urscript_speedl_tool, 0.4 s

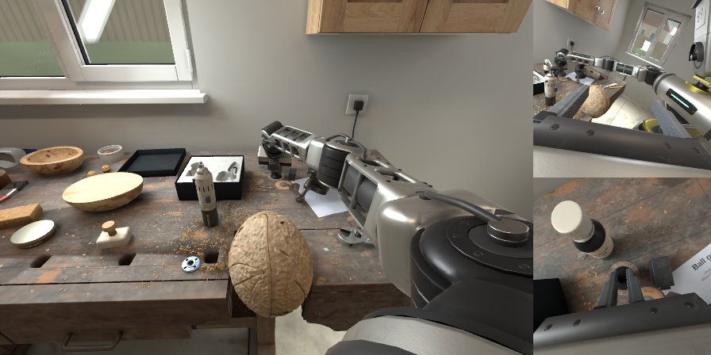R 36 421 728, 7 88 47, 99 0 -14, 16. L -286 118 114, 93 7 37, 38 -13 -92, 110. Camera 445, 0 52 85, 100 0 0

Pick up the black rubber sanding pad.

speedl(in_tool([0.001, -0.001, -0.019, 0.00, 0.00, 0.00]), a=5) # right
rq_move(255) # right
speedl(in_tool([0.000, -0.007, 0.007, 0.01, 0.02, -0.04]), a=5) # left
rq_move(0) # left
